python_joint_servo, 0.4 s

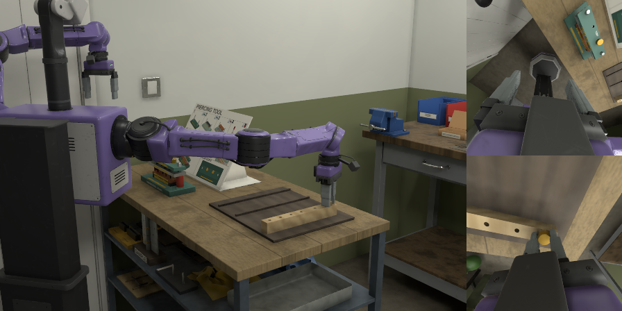R joints 120 94 56 65 -58 -103 -68, 359 -724 57, 0 0 -100, 95 -33 0, 25. L joints 151 20 54 86 1 -110 83, 460 90 361, 0 0 -100, 0 -100 0, 94. Torso joints 751. Base. Camera -1212 -800 621, 94 23 -26, 23 -97 -1
right.servo_j([2.095, 1.646, 0.976, 1.130, -1.014, -1.794, -1.184])
right.gripper.move(0.025)
left.servo_j([2.631, 0.356, 0.946, 1.508, 0.012, -1.927, 1.453])
left.gripper.move(0.094)
torso.move(0.751)
base.move(0.000, 0.000, 0.000)

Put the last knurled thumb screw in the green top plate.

right.servo_j([2.130, 1.655, 1.033, 1.141, -1.007, -1.905, -1.128])
right.gripper.move(0.000)
left.servo_j([2.632, 0.358, 0.946, 1.510, 0.011, -1.927, 1.453])
